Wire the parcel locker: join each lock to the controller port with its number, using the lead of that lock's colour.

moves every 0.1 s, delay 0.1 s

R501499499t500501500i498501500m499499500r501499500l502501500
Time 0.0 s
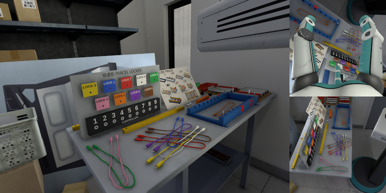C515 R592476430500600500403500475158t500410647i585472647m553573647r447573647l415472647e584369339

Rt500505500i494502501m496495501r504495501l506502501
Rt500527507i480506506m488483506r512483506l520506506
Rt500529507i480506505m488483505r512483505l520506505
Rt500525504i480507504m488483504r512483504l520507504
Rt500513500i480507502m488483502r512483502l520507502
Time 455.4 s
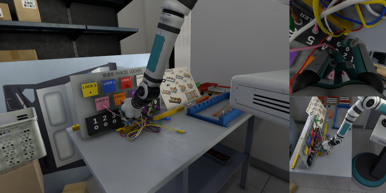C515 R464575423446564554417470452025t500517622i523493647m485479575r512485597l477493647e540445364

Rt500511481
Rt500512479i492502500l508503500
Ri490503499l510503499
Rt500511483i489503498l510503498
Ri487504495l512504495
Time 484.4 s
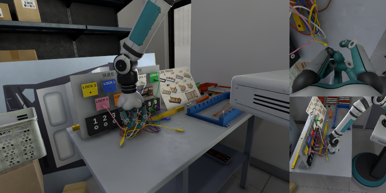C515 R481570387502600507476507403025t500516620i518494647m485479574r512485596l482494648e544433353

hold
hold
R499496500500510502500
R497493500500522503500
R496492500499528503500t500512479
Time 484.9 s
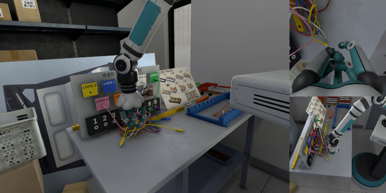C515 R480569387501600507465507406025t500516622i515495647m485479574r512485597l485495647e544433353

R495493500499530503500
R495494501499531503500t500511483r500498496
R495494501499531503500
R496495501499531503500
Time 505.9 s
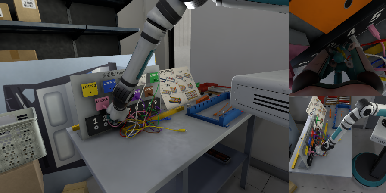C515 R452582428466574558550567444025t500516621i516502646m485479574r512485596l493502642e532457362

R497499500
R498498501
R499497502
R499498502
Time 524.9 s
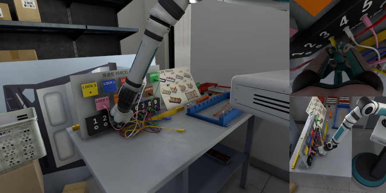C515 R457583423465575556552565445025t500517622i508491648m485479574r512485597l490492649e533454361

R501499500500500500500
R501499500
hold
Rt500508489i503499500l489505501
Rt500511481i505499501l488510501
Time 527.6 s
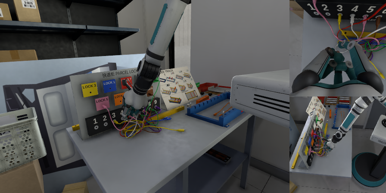C515 R475566405458585532589546494025t500516622i515495647m485479574r512485597l484495647e550429356

R520488490502471490500
R521489493502471491500t500511483
R522491497502471491500
R522492500502471492500
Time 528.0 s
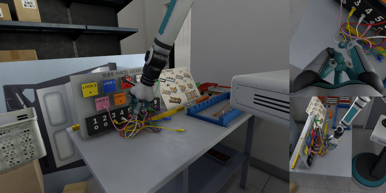C515 R483561401460590517587532537025t500517621i515495647m485479574r512485597l484495647e558422356

R522493505503471492500t500511482
R521495509503471492500t500511481
R519497512502471492500t500512479
R518498513502471492500
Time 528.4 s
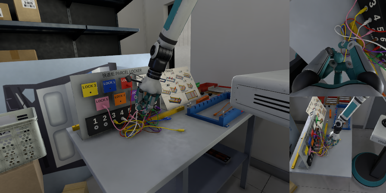C515 R492559404466594505565520573025t500517621i515495647m485479574r512485597l484495647e563420359

R518499512502471492500t500511483
R517500511502471492500
R517500511501471492500
R517500510501471492500t500511482
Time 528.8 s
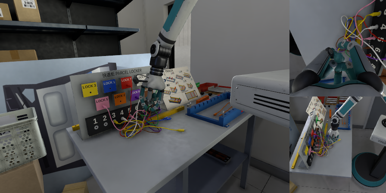C515 R500559409478597495528511595025t500517622i515495647m485479574r512485597l484495647e564422364

R517501509500471491500t500511481
R517502508499471491500t500512479
R518502508498472491500
R518502507498472491500t500511483
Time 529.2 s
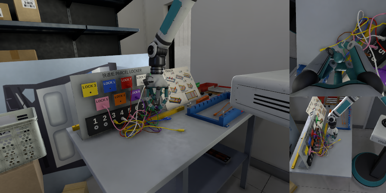C515 R507560414495599488485511598025t500517621i515495647m485479574r512485597l484495647e563426369

R518503506497472491500
R519504505495472490500
R520505505494472489500t500511482
R520506505494473489500t500511481
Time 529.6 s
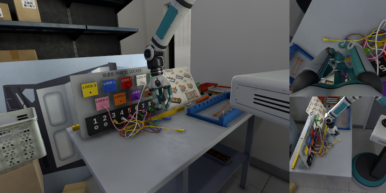C515 R516562417515598485447521582025t500516622i515495647m485479574r512485597l484495647e560431372

R520508504493474488500t500512479
R520510503491474487500
R518515503490474487500t500511483
R515520502489476487500
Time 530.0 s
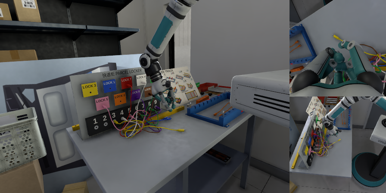C515 R525566419540590485425542552025t500517621i515495647m485479574r512485597l484495647e555439376

R511524500489478487500
R506526498491480489500t500511482
R503524497493485492500t500511481
R502520498496491495500t500512479
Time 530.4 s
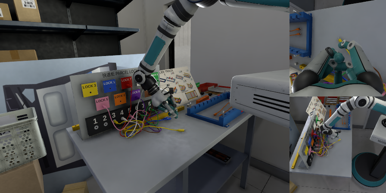C515 R529578420561578488424562517025t500516622i515495647m485479574r512485597l484495647e545456379

R502511499498496498500
R501503499t500511483
hold
R501499499501500500500
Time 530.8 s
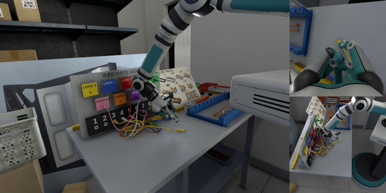C515 R529581420563577489424564513025t500517621i515495647m485479574r512485597l484495647e543460380

Rt500511482
R502500499t500511481
R507508498t500512479
R512517497
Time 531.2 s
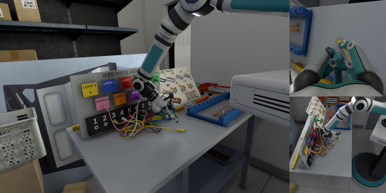C515 R530583419563577490425564513025t500517621i515495647m485479574r512485597l484495647e543460380

R514522496t500511483
R512523497
R508520497
R504514499t500511482
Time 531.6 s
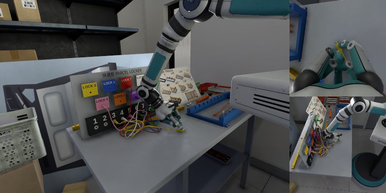C515 R535593419564576490425564513025t500517622i515495647m485479574r512485597l484495647e543465382

R502507499t500511481
Rt500512479
hold
Rt500511483
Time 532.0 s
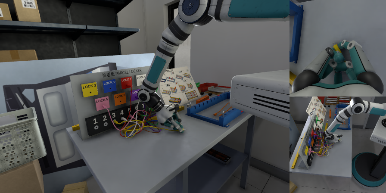C515 R535595418564577490425564513025t500517621i515495647m485479574r512485597l484495647e543467382

hold
hold
R501500500t500511482
Rt500511481
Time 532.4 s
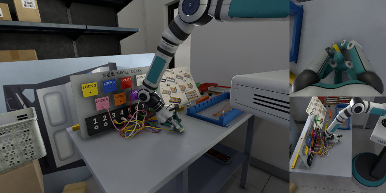C515 R535595418563577490424564513025t500516622i515495647m485479574r512485597l484495647e543467382

Rt500512480i500501500
Ri500502499l500501500
Rt500511483
Ri500503499l502502500
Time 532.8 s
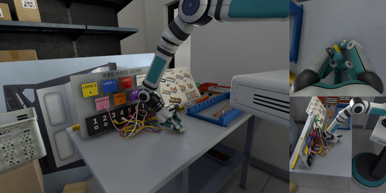C515 R535595419563577490425564513025t500517621i515495647m485479574r512485597l485495647e543467382

Ri487505494l514505493
Ri487505494
Rt500511481i490504495l510504495
R501500499t500512480
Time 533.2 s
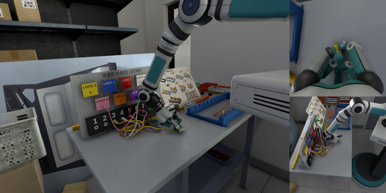C515 R535595419564577490425564513025t500516622i512497646m485479574r512485597l488497646e543467382

Ri492503496
Rt500511483
hold
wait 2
R500490496
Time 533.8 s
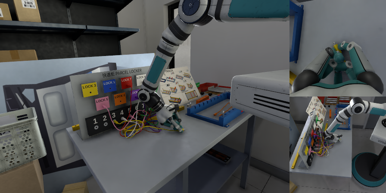C515 R535595419564576490425564513025t500516622i512497646m485479574r512485597l488497646e543467382

R499480492500501501500
R495475483500507503500t500512480
R491478474501513504500t500511483
R488484469501517505500
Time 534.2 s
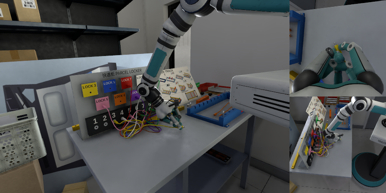C515 R533587413560578485424562519025t500517621i513499646m485479574r512485597l489498646e544460380

R487490467500521505500
R485494467500525505500t500511482
R482496468500528505500t500511481
R480497471499530505500
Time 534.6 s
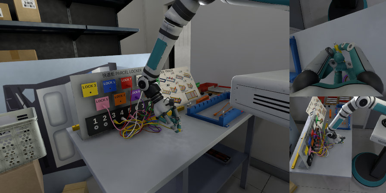C515 R527583398547583468430556544025t500516623i513499646m485479574r512485597l489498646e545452377

R479498473498530504500
R478499476498531503500
R476500477497531502500
R474502479496531501500
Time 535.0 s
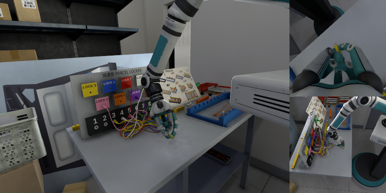C515 R516583386524583450454555570025t500517621i513499646m485479574r512485597l489498646e547449377

R473504480495531499500
R471505481495530498500
R469506482495528498500
R469508482495525498500
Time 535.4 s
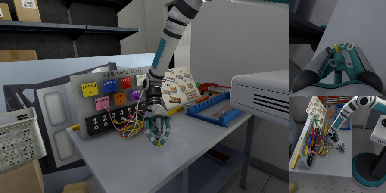C515 R501585375498579439495561579025t500517621i513499646m485479574r512485597l489498646e546451377

R469509481494522498500
R470510480495518498500
R472511480496514498500
R477510483498508499500
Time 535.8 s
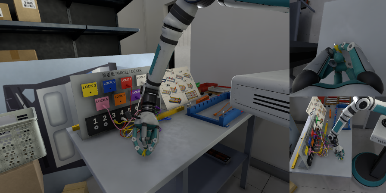C515 R489589368485575436516566574025t500517622i513499646m485479574r512485597l489499646e542454375

R483507487499503501500
R491503492
hold
R501499499
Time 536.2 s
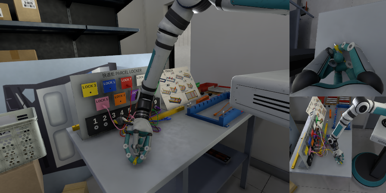C515 R483592363482574436520567572025t500517621i513500646m485479574r512485597l489499646e538458372

hold
hold
hold
R499499493
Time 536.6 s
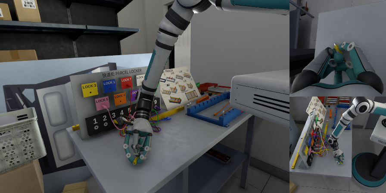C515 R483592363482574436520567572025t500516622i513500646m485479574r512485597l489499646e538458372

R498499486
R498499483
R498499483
R498499483
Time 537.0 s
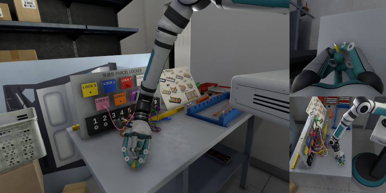C515 R482592357482574436520567572025t500517621i513500646m485479574r512485597l489499645e537457370

R498499483
R497499483
R498499486
R500500498500500500500
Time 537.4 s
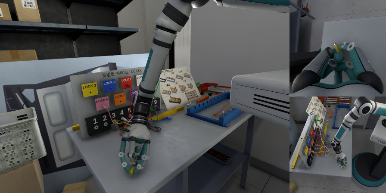C515 R480592350482574436520567572025t500516622i513500646m485479574r512485597l489499645e535456365

R502500510
R503500516
R503501517
R503501516
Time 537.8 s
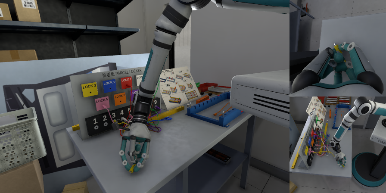C515 R481592355482574435520567571025t500517621i513500646m485479574r512485597l489499646e536457368

R502501514
R502503509
R501504503
hold
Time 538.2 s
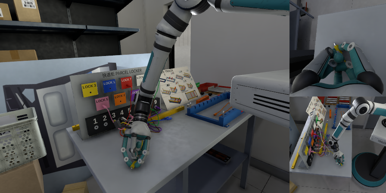C515 R481594360482574435520567571025t500516621i513500646m485479574r512485597l489499646e537460371

R501500499
Rt500511483
hold
Rt500508489i505498500l492497500
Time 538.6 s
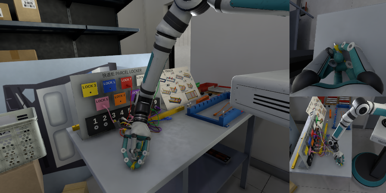C515 R481594360482574435520567571025t500517622i513499646m485479574r512485597l489499646e536460371

Rt500511481i508498500
Rt500512479i508498500l492498500
Rt500512480i505498501l495498501
Rt500511483i499498501l500499501
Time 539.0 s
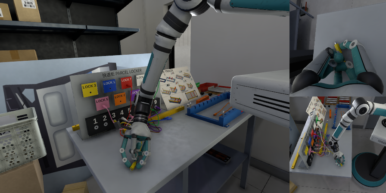C515 R481595360482574435520567571025t500517621i519497645m485479574r512485597l481496645e536460371

Ri496499501l503499501
Ri496499501
Rt500511482l503500500
Rt500511481
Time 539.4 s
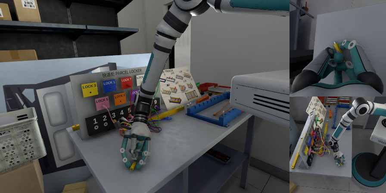C515 R481594360482574436520567572025t500516622i517495647m485479574r512485597l483495647e536460371

Rt500512480
hold
Rt500511483
hold
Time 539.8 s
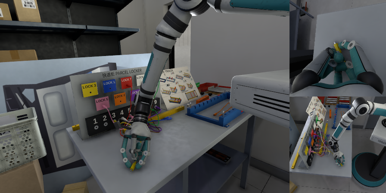C515 R481594360482574436520567572025t500517621i516495647m485479574r512485597l484495646e536460371

hold
Rt500511482
Rt500511481
Rt500512479
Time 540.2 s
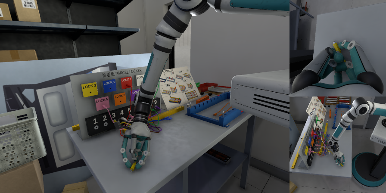C515 R481594360482574436520567572025t500516622i516495647m485479574r512485597l484495646e536460371

R503495500
R507483503t500511483
R514473509500501500500
R526470519500502500500
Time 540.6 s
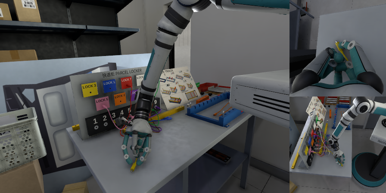C515 R483590361482574436520567572025t500517621i516495647m485479574r512485597l484495646e538458371

R538473527500503499500t500511482
R544479531499503499500t500511481
R547485533499503499500t500512479
R549490534500502499500
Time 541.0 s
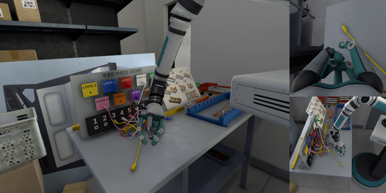C515 R499580374479574436524567570025t500517621i516495647m485479574r512485597l484495646e549446377

R549492534500501499500t500511483
R549494534500501500500
R549495535501500500500
R549496535502499500500t500511482
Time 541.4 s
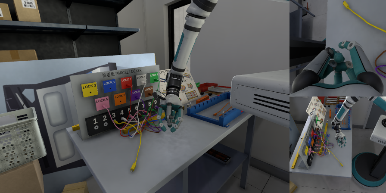C515 R520576390477574437526567569025t500517622i516495647m485479574r512485597l484495646e562443386

R548497535502498500500t500511481
R549498535502498500500t500512479
R549499535503497500500
R549499534503496500500t500511483
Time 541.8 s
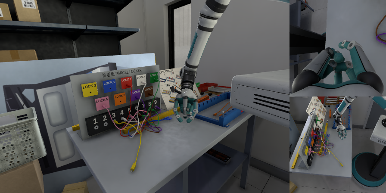C515 R540575407478576439524565572025t500517621i516495647m485479574r512485597l484495646e575443393

R548499535504496500500
R548499535505496500500
R548499535505496499500t500511482
R548499535505496498500t500511481
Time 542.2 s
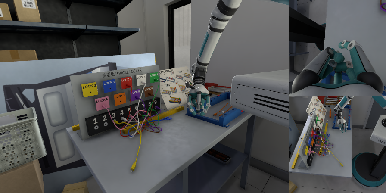C515 R564575426481580443519560577025t500516622i516495647m485479574r512485597l484495646e590445400

R548499535505496498500t500512479
R548498535505496498500
R548498535505496497500t500511483
R548498535506497497500
